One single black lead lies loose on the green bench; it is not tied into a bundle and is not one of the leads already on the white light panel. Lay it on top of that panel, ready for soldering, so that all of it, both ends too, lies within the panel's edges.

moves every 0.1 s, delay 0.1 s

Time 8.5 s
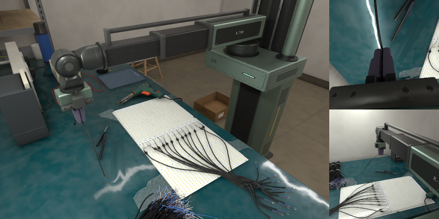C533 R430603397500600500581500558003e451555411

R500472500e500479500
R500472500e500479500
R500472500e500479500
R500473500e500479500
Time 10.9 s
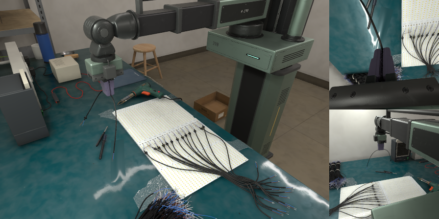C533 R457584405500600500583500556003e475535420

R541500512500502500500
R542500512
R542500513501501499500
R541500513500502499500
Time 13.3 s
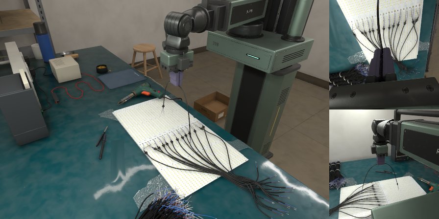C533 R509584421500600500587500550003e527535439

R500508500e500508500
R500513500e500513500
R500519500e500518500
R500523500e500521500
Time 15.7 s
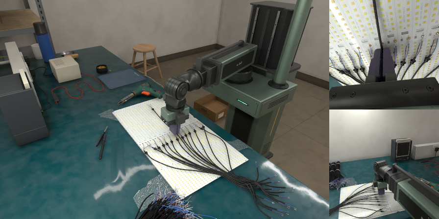C533 R509638421500600500587500550003e527589439

hold
R500500500
hold
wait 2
R500500500500500500515
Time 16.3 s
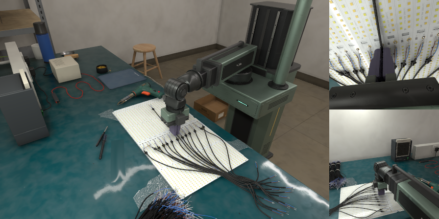C533 R509638421500600500587500550003e527589439

hold
hold
hold
hold
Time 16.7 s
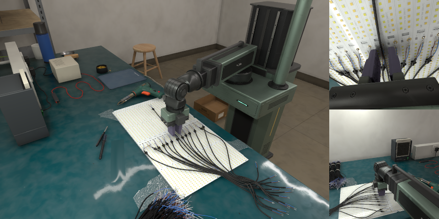C533 R509638421500600500587500550018e527589439

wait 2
R500498500
R500493500e500493500
R500487500e500487500
R500481500e500482500
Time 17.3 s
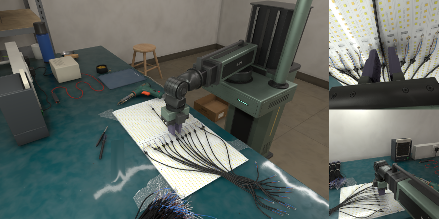C533 R509636421500600500587500550018e527588439

R500477500e500479500
R500473500e500478500
R500471500e500479500
R500473500e500479500
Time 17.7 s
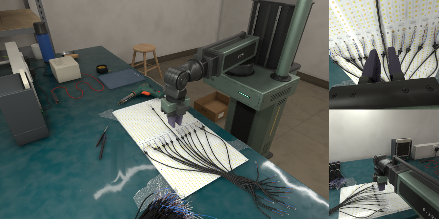C533 R509626421500600500587500550018e527578439

R500472500e500479500
R500472500e500479500
R500471500e500479500
R500472500e500479500
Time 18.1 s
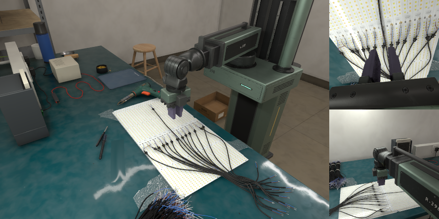C533 R509616421500600500587500550018e527568439

R500471500e500479500
R500471500e500479500
R500472500e500479500
R500472500e500479500
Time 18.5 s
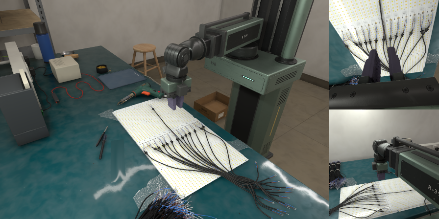C533 R509606421500600500587500550018e527558439

R500472500e500479500
R500474500e500479500
R500477500e500479500
R500483500e500483500
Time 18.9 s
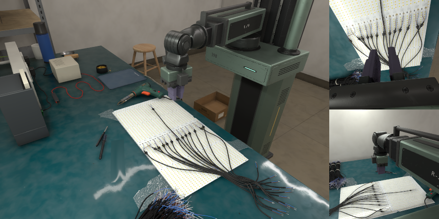C533 R509596421500600500587500550018e527548439

R500492500
hold
hold
hold
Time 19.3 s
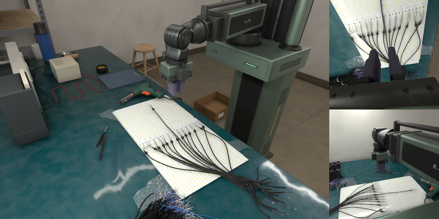C533 R509593421500600500587500550018e527544439

hold
hold
hold
hold
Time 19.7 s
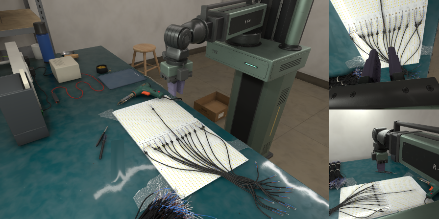C533 R509593421500600500587500550018e527544439

hold
hold
hold
hold
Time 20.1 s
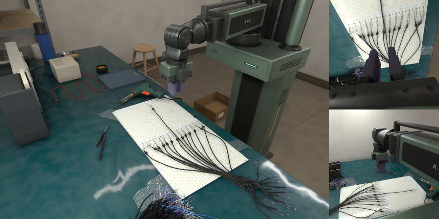C533 R509593421500600500587500550018e527544439

done
